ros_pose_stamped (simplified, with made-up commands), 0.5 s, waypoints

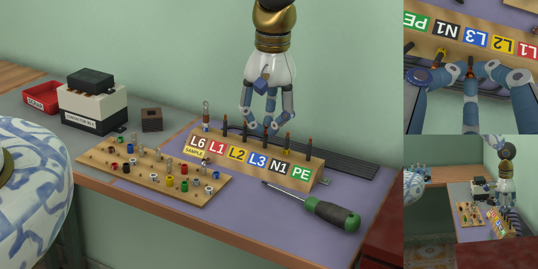R 587 -111 795, -1 0 -100, 14 99 0, 8, tips 0 -12 146, 10 6 146, -11 6 147. Base. Camera -151 -544 1243, 69 54 -48, 62 -78 1
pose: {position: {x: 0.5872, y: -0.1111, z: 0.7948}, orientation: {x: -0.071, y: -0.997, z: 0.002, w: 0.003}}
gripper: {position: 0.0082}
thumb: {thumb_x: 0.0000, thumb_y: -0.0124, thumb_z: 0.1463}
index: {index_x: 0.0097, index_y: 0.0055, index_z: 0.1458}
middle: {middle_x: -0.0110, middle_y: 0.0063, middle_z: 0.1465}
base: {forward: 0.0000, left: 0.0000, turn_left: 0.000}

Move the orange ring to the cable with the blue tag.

pose: {position: {x: 0.5866, y: -0.1112, z: 0.7833}, orientation: {x: -0.078, y: -0.997, z: 0.002, w: 0.002}}
gripper: {position: 0.0000}
thumb: {thumb_x: 0.0000, thumb_y: -0.0049, thumb_z: 0.1426}
index: {index_x: 0.0010, index_y: 0.0004, index_z: 0.1407}
middle: {middle_x: -0.0005, middle_y: 0.0003, middle_z: 0.1409}
base: {forward: 0.0002, left: 0.0000, turn_left: 0.000}
